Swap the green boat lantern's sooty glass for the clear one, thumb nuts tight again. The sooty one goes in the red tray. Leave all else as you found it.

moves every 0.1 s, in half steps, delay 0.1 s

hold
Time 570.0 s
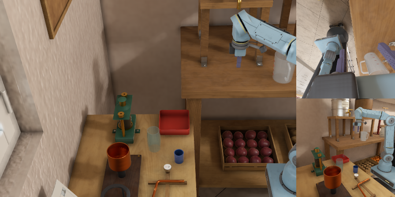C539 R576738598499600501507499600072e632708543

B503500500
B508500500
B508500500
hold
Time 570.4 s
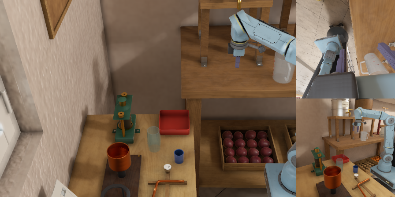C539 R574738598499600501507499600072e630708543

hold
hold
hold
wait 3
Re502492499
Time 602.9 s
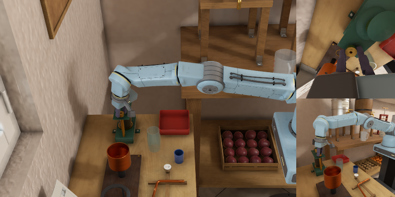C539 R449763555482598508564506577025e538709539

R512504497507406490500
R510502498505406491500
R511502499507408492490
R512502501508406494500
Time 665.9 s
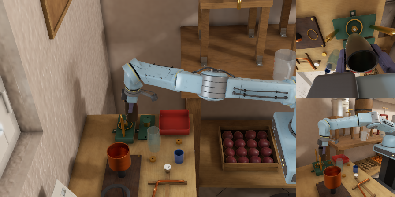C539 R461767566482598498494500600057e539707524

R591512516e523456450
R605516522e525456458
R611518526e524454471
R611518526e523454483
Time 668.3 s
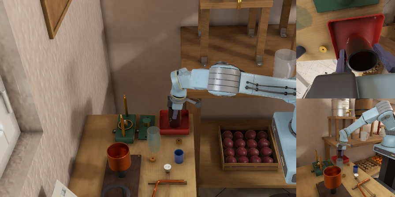C539 R505786575483599499494500600067e545694513

hold
hold
R500492496
R500482491e507492486
R501460493e512478488
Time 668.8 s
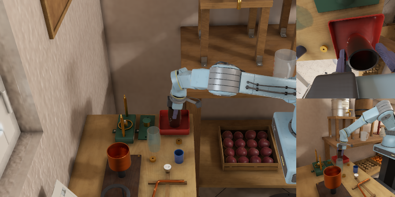C539 R505785574483599499494500600067e546693512

R499440494e520462491
R497432488e525458487
R493440470500502500500e525466473
R489464441500506500500e524482452
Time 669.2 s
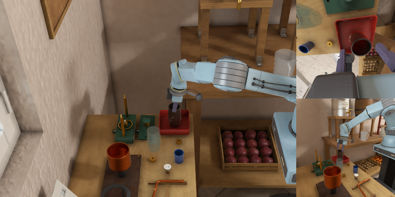C539 R505772571483598499494500600067e550687509

R485488414500508500500e524500432
R482506398500508500500e525516420
R481516396500508500500e526524422
R483518411500508500500e523524435
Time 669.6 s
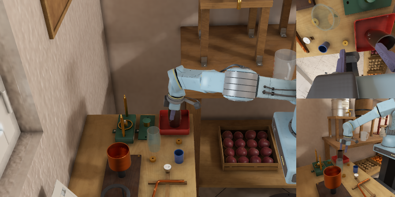C539 R502770552483598500500500600067e555686496

R485514428500506500500e519520450
R489510452500504500500e512514468
R496506473e507510481
R499502487
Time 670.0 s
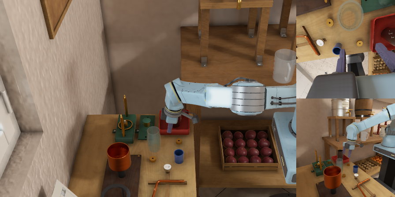C539 R499773539483599501504500600067e559690484

hold
hold
hold
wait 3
R487510500
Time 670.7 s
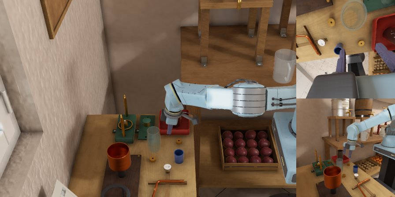C539 R499773538483599501504500600067e560691483

R471520500
R453534499
R440542499
R444544497
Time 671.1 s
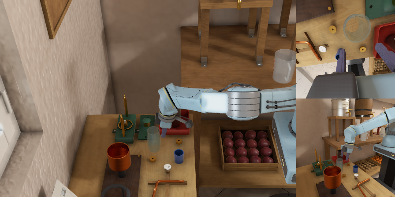C539 R491778537483599501504500600067e556696485

R457538498499498503500
R473528499e484532509
R484522503e489528505
R492512506
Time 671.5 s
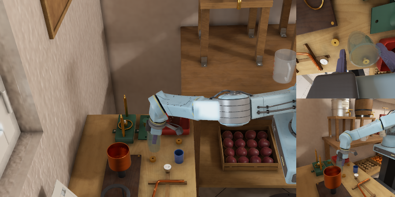C539 R483786537482598500503500600067e551705489

R497502508
hold
R501500502
R500500500500500500460
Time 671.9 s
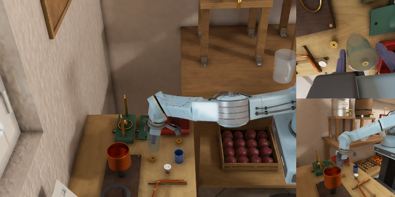C539 R482787538482598500503500600067e550707490

R501500502500500500460
R501500502500500500460
R500500500500500500460
R500500500500500500490
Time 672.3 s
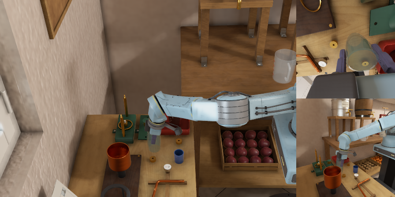C539 R482787539482598500503501600057e550707490

R500500500500500500490
R500500500500500500490
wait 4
R500488500
R498474501
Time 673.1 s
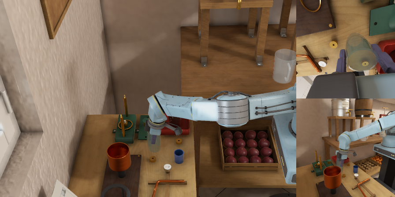C539 R482787539482598500503501600057e550707490

R492462510
R480458524502498499500
R464456547500496500500
R450454564500496500500
